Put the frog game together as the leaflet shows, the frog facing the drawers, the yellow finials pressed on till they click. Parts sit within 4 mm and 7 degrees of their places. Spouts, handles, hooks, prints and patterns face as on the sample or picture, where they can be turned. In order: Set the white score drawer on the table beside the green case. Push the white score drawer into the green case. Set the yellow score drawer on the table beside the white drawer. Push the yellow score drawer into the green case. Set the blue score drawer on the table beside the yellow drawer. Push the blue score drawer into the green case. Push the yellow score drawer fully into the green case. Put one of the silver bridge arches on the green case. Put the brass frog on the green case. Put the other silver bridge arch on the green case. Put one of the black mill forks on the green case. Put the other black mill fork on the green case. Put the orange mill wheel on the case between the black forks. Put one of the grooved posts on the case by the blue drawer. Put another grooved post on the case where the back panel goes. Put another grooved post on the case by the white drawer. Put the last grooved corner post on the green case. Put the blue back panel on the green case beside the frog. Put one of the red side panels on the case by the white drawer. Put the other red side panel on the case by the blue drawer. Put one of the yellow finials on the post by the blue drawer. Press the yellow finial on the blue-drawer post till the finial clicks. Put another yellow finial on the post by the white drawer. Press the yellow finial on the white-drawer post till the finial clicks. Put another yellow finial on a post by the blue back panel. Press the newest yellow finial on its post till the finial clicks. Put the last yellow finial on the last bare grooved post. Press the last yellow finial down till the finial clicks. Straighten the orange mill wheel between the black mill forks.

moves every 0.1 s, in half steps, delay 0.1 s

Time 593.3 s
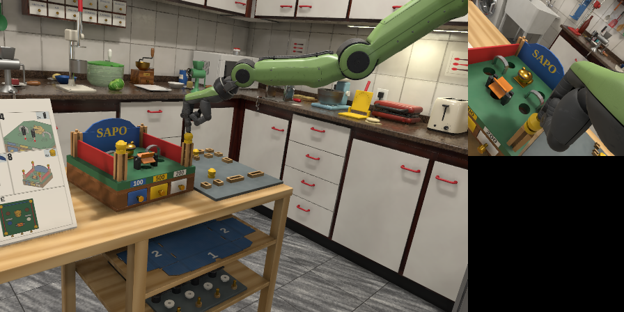C517 R475561508482598501407483534000t521544580i517548624m506543574r490540566e577501489

R500476500
R502482500
hold
hold
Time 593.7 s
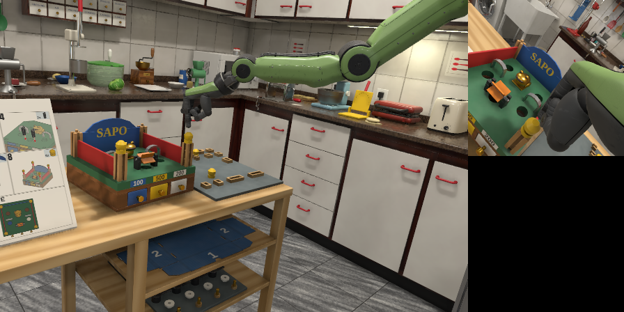C517 R475558508482598502408483534000t521544580i517548625m506543574r490540566e578502490

hold
hold
hold
Rt499500507i499509502m500500504
Rt498492529i500528505m499505523
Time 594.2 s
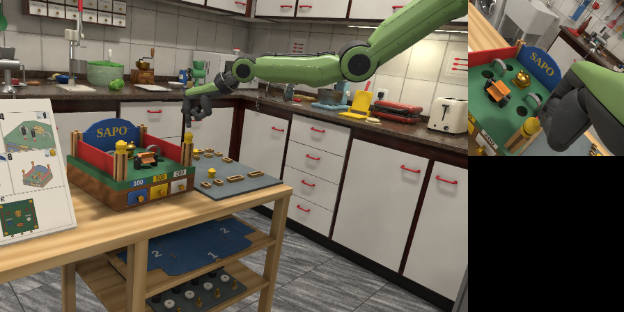C517 R475558508482598502407483534000t521544580i517548625m506543574r490540566e578502490

Rt495468543i503544503m499529544
Rt495449533i504544499m500552543
Rt496455514i505531496m501551526
Rt498472500i504517496m501536507
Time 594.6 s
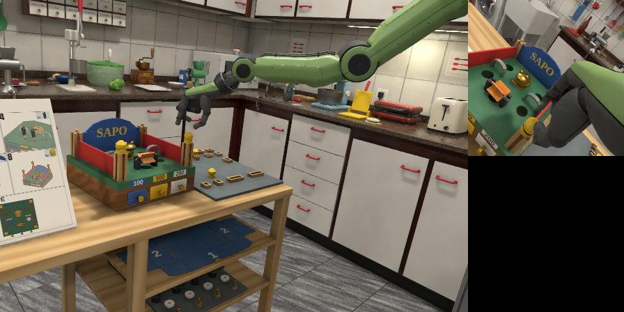C517 R475558508482598502407483534048t517516623i519589628m505569619r490540566e578502490

Rm501517500
hold
hold
hold
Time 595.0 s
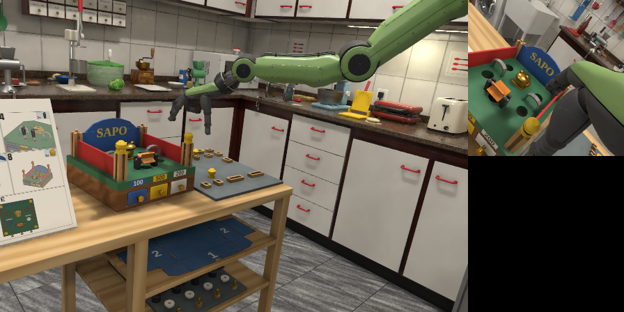C517 R475558508482598502407483534096t515489623i523606624m506606625r490540566e578502490

R505488508498506500500t500512501i500493501m500492500
R512476519494512498500t500516501i500488501m500488500
R521484536492518495500t500514500i500487500m500488500
R530500551488524495500t500512500i501489500m500488500
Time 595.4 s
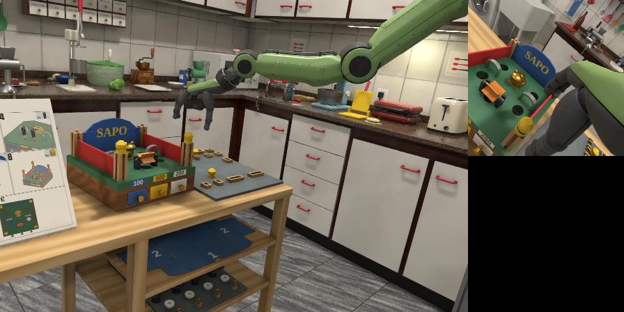C517 R477555511483599500409485540080t515501624i523595626m506596625r490540566e579503491

R535508557486530495500t500514500i500488500m500488500
R537510559486532495500t500514500i500488500m500488500
R535508557488530497500t500505500i500489500m500488500
R535508557490530497500t500502500i500495500m500495500
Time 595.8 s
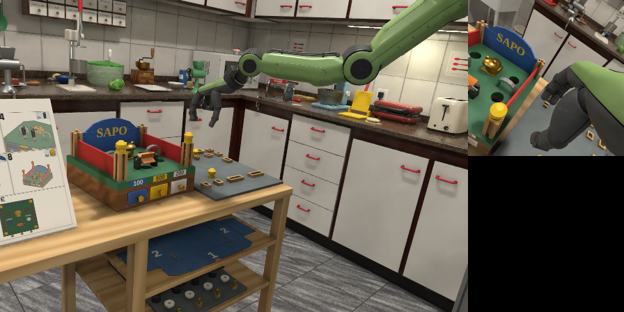C517 R484557523486599494420493560049t515517624i523580625m506582625r490540566e583503497

R534508551490528497500t500502500i500495500m500495500
R530506547492526497500m500497500
R527506540494522500500m500498500r500500499
R523506532496518500500t501508499i500495499m500495499r500500498
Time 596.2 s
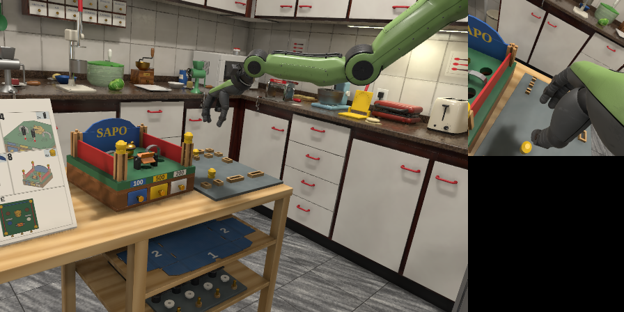C517 R491558533486599490434498575041t515518624i523574625m506575625r490540566e586504502

R513502517498510500500t500502500i500498500m500498500r500500499
R503498506t500499500i500501500m500501500r500500501
Rm500502500r500500501
R500500500m500501500
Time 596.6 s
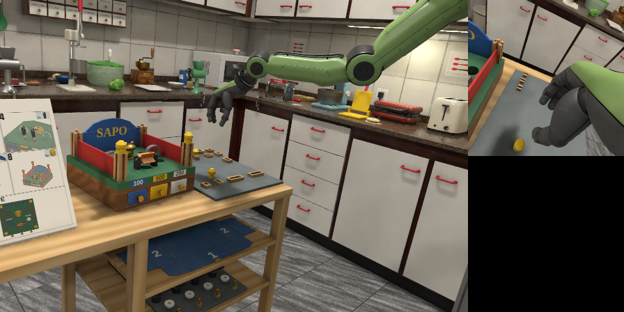C517 R493559536485598490439499579038t515521624i524573625m506574625r490540566e588504504

R500502500
R500508500e498508500
R500520500e500522500
R500536498e500536500
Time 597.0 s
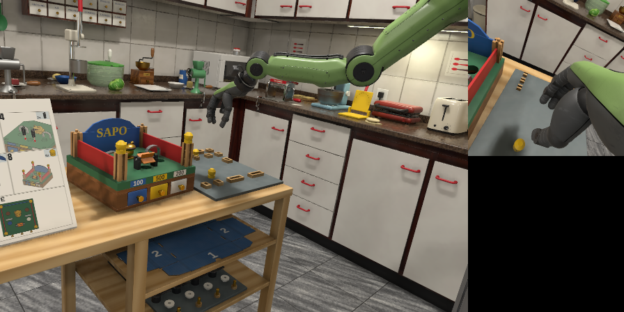C517 R494560536486598490439499579040t515519624i524574625m506574625r490540566e588504504

R500548498e498540498
R500552500e496540498
R498544500e498540500
R500540500e498542500
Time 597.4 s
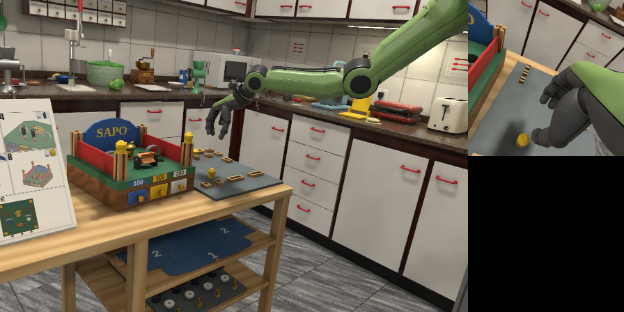C517 R494571536486598489439500579040t515519624i524574625m506574625r490540566e587512504

R500542498e500542500
R500544500e500542500
R500542500e500542500
R500540500e500542500
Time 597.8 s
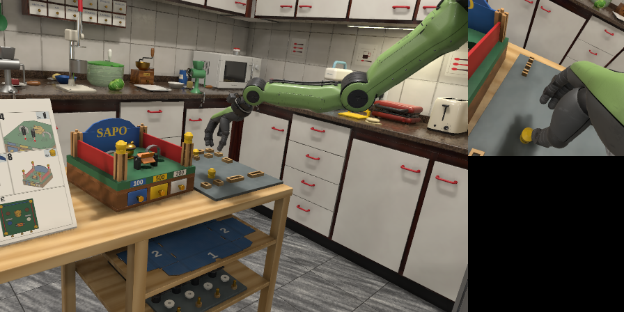C517 R493580536486598489439500579040t515519624i524574625m506574625r490540566e587522504

R500538500e500542500
R500528498e502540502
Re502524502
hold
